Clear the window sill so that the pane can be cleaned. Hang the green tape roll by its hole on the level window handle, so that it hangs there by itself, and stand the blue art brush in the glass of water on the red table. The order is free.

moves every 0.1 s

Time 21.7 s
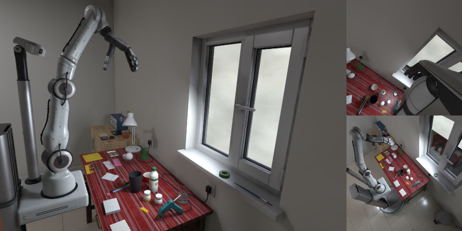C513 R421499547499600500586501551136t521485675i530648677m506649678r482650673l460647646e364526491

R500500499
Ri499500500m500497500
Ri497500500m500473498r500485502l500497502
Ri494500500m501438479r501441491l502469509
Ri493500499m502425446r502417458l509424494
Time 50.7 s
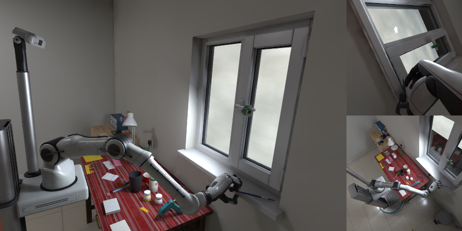C513 R590646471591540512529419552011t525541655i526584657m509562605r486557594l470555585e441586462

Rt500504500i501494500
Rt500505500i501494500
Rt500505500i501494500
Rt500505500i500495500
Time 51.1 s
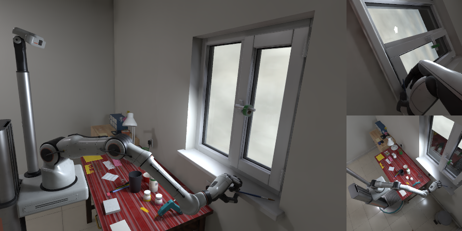C513 R590646471591540512529419552002t524547655i527578658m509562605r486557594l470555585e441586462

Rt500505500i500500499
Rt500505500
Rt500505500
Rt500505499
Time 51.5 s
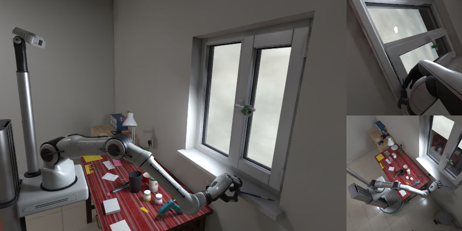C513 R590646471591540512529419552000t524553655i526578657m509562606r486557594l470555585e441586462

Rt500500499
Rt500502498i500495498m500500498r500500499l500500499
Rt501505497i501492496m500499495r500500496l500500496
Rt501509496i501490495l501501496
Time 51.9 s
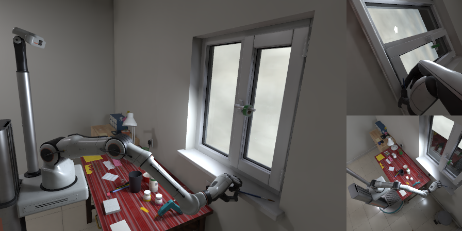C513 R590646471591540512529419552000t524554654i526577657m509562603r486557592l470556583e441586462

Ri502492495m500500495r500500496l501501496
Ri502491495m500500495r500500496l501501496
Rm500500496r500500496
R498498500t501507497m500500496r500501496l500501497
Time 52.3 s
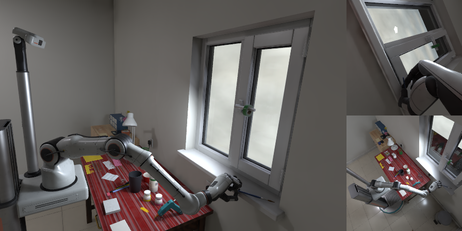C513 R590646471591540512529419552000t524556654i527577657m509562597r486557587l470557578e441586462

R495491500m500500496r499501496l500501497
R492483501m500500496r499501496l500501497
R490477505m500500496r500501496l500501497
R489477510500500500500t501504498i501494497m500501497r500501497
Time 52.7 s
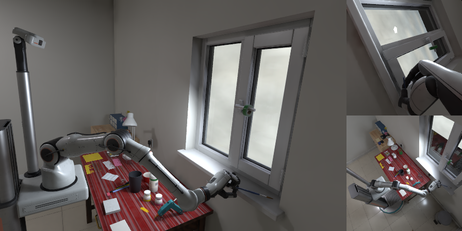C513 R588640471591540512528419552000t524555654i527576656m509562592r486558582l469558574e439579463

R491480511t501505498m500501497r500502498l500501498
R493485508t501506498i501493496m500502498
R495492504t501506498r499502499
Rt500503499i500496498r499502499
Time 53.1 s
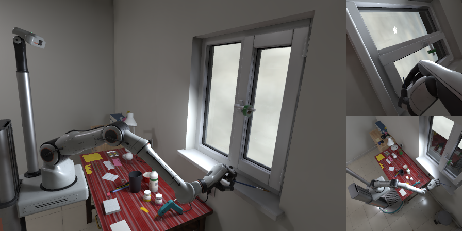C513 R585634475591540511529419552000t525555654i527576656m509564589r486560580l469559572e437572465

R499499501
Rm500500501l500500501
Rr500500501
hold
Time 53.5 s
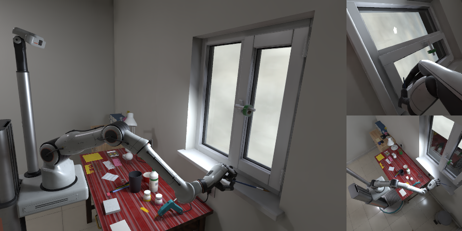C513 R585634475591540512529419552000t524555654i526576657m509564589r486561580l468559573e437572465

R495497506501500500500
R488495516502501501500
R481493527502501502500
R475491535502501503500
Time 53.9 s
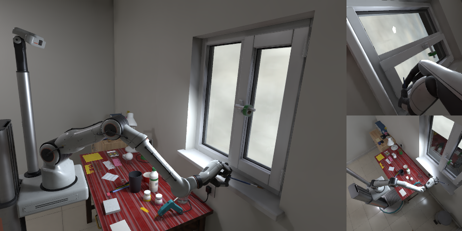C513 R579633483590542512531419549000t524555654i526576657m509564589r486561580l468559573e435566468

R471491540503501504500t501504498i501495497r500500499l501500500
R470490543503501505500t501505498i501494497
R467490543504502505500t501506498i501493496
R464490541505502506500t501507498i502492496
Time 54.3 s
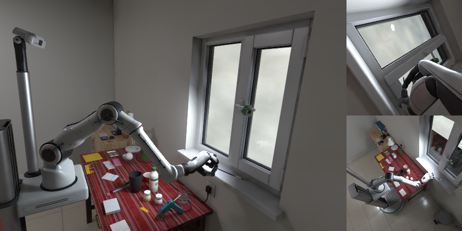C513 R565629501587547512538418543000t525555654i526576656m509564589r486561580l469559573e427551478

R460492537506502507500t501508497i502492495l501500499
R457492532507502508500
R454494528508503510500m500500499
R453496526509504511500
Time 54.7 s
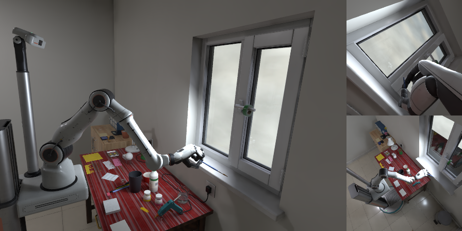C513 R545627514581557514551420532000t525555654i527576656m509564589r486561580l469559572e415537485

R456500527510504513500
R464503528511504514500
R471506528512504514500
R476509529512505514500
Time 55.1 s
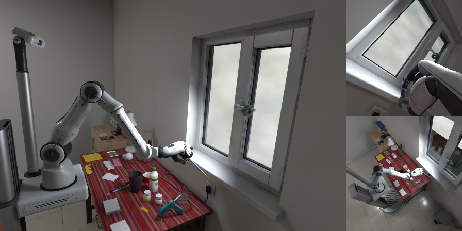C513 R529630526569569519568428515000t525555654i527576656m509564589r486561580l469559572e402528491

R479510529511505514500
R479510529511504514500
R480509528511504514500
R480510528511505514500
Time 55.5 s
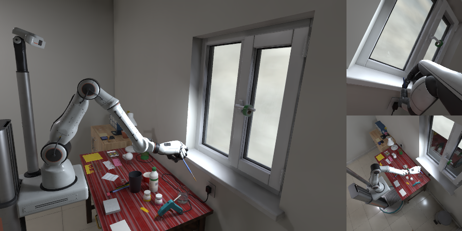C513 R520635539555579527582443498000t525555654i527576656m509564589r486561580l469559572e395525496

R480512528511504513500
R481517528510504511500
R485517524507503509500
R489514518505501506500
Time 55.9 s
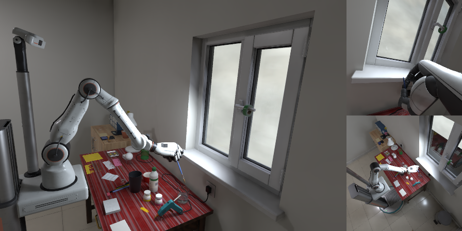C513 R512643551544583535590458487000t525555654i527576656m509564589r486561580l469559572e394525500

R493508510503501503500
R496504504
Rt501506497i501493496
Rt501505498i500494497
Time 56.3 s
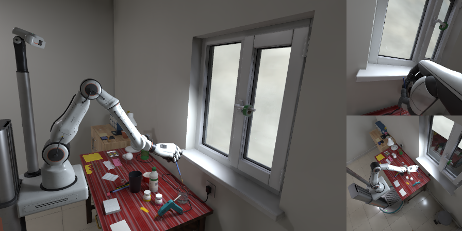C513 R510645553543583536590459485000t525555654i527576656m509564589r486561580l469559572e394526502

Rt501502499i500497498
Rm500500501l500500501
Ri501496498
hold
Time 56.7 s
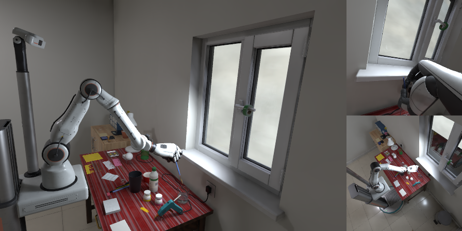C513 R510645553543583536590459486000t525554654i526576656m509564589r486561580l468559573e394526502

hold
R500500499
hold
R499499499
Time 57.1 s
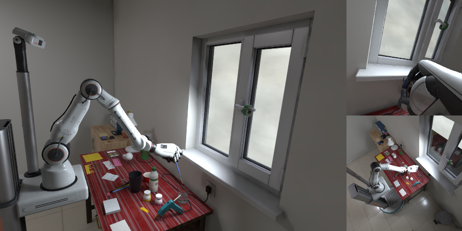C513 R511645552543583536590460486000t525554654i527576656m509564589r486561580l468559573e395526502

hold
R499499499
R499501499
R501508496501500501500
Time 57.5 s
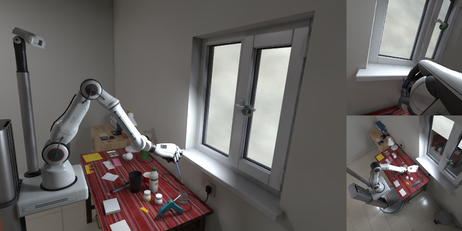C513 R511646552543583536590460486000t525554654i527576656m509564589r486561580l468559573e395526502

R502516494
R503521493
R504523493501500500500
R504523494
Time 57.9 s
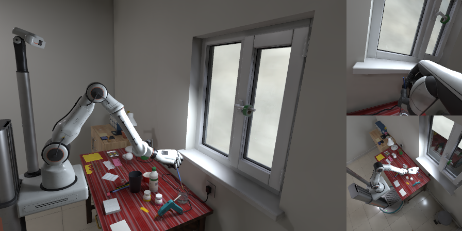C513 R513655550542583537591461485000t525554654i527576656m509564589r486561580l468559573e401530503

R503524494
R503523495t501504498i501495497
R503523495t500503499i500496498
R503521495
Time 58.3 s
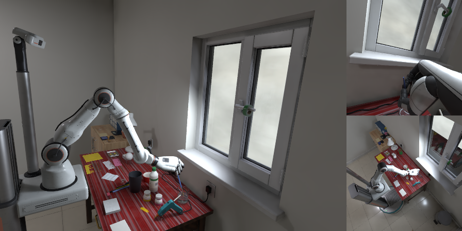C513 R514666548542583537591461485000t525554654i526576656m509564589r486561580l468559573e410537505

R502518496
R502513497i501496498m500500501
R501511497
R500506498
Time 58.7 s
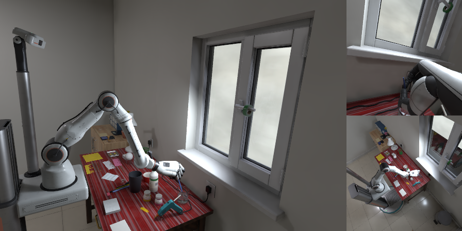C513 R515672547542583537591461485000t525554654i527576657m509564590r486561580l468559573e415541506

hold
hold
R500498500500501500500t500502499i500497498
R501497500t500501500i500499500
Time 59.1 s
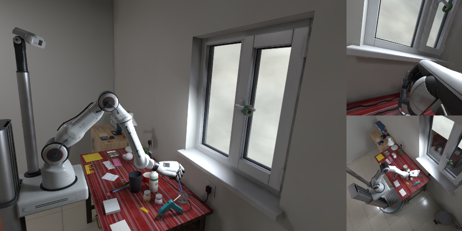C513 R516672547542583537591461484000t525554654i526576656m509564590r486561580l468559573e415542506

Rt500499500i500501500
Rt500499500i500501500
R499499499t500498500i500502500
R498497498t500497500i500502500
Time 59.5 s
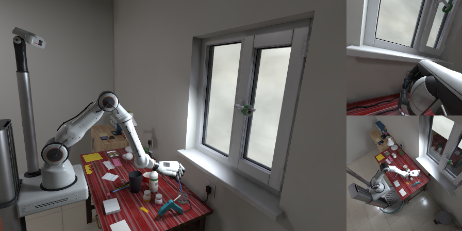C513 R516672547542583537591461484000t524552654i526579657m509564590r486561580l468559573e415541506

R496490494t500494500i499507500m500499502r500499502l500499502
R492482490t500489500i498512499m500499507r500498506l500500504
R490477487t499485502i498515500m500500508r500499504l501499505
R488476484t498484504i498516501m499500509r500498509l502497508
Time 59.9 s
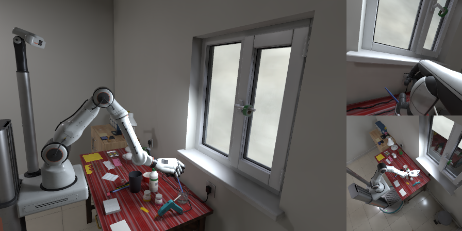C513 R513664542542583537591461484019t524538656i524594657m509563598r486559585l469558577e410536503

R486474483t496484512i497516511m499499507l502497505
R483472482t497486518i497517521m500499506r500499506l501498504
R481472480500500500500t501489516i499511517r500500503l500500503
R480472480t501495508
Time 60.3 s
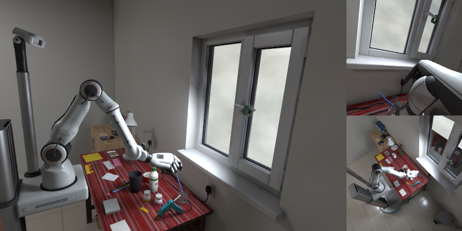C513 R505652534543583537590460484047t522520675i521613678m509562605r486557593l470556584e398527496

R481472481i500501501r500500501l500500501
R482474482t502500500
R485479485t502499500
R489485489t499499500
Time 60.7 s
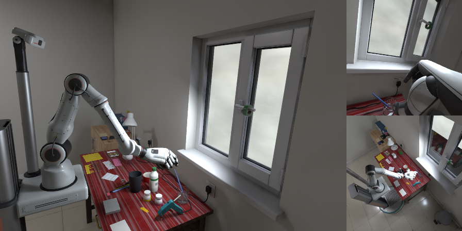C513 R498642527543583537590460484048t524519676i521614678m509562605r486557593l469556584e384520490

R494493494
R498497498
hold
hold
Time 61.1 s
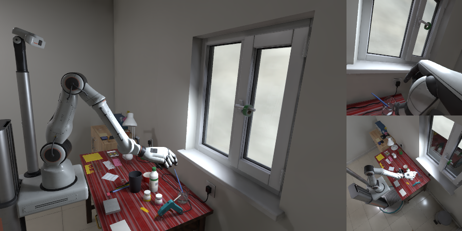C513 R498641526542583537591461484048t522519676i521614678m509562605r486557593l469556584e381519489

hold
hold
hold
hold
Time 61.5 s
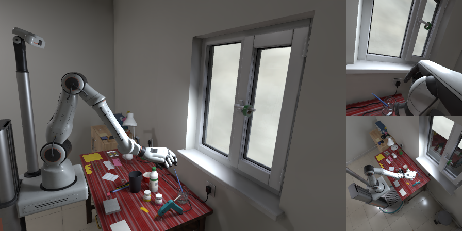C513 R498641526542583537591461484048t522519676i521614678m509562605r486557593l469556584e381519489

hold
hold
hold
hold
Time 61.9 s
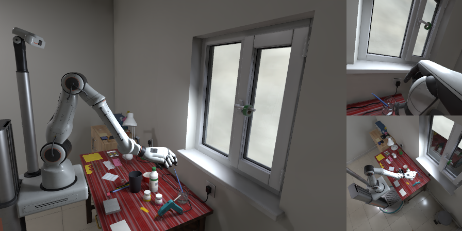C513 R498641526542583537591461484048t522519676i521614678m509562605r486557593l469556584e381519489

done
